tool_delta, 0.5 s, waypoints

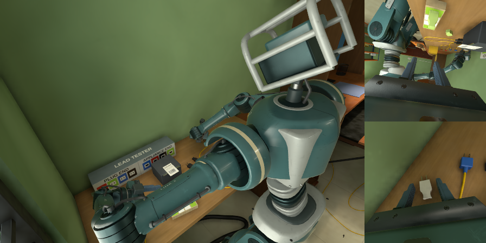R 56 796 1038, 17 68 72, 98 -2 -21, 54. L -145 644 501, 82 41 39, -42 -3 91, 42. Base. Camera 814, -5 54 84, 100 9 0

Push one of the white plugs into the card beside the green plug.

R500500500500499500451 L500500500 B500500500
